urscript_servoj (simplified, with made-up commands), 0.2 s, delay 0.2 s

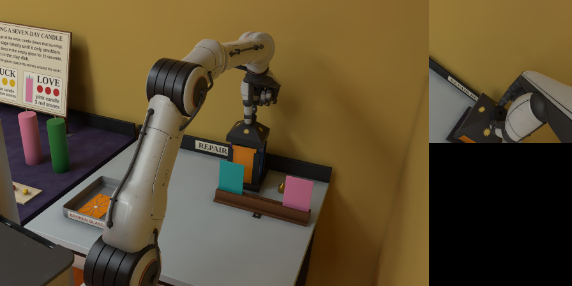R joints -4 27 71 -7 54 -25, 790 102 1098, -1 2 -100, 98 21 -1, 18, tips 21 39 176, 21 91 178, 9 63 89, -14 60 80, -31 59 73. Torso joints 488. Base. Camera -410 -451 1667, 77 44 -45, 51 -86 4
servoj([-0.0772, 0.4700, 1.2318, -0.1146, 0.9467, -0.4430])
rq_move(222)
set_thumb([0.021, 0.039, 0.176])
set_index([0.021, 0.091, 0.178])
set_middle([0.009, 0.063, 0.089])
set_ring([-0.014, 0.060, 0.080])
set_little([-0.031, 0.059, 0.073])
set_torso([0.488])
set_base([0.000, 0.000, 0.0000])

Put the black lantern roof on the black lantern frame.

servoj([-0.0777, 0.4701, 1.2809, -0.0929, 0.8896, -0.4348])
rq_move(251)
set_thumb([0.024, 0.061, 0.171])
set_index([0.025, 0.070, 0.172])
set_ring([-0.015, 0.060, 0.079])
set_little([-0.030, 0.059, 0.073])
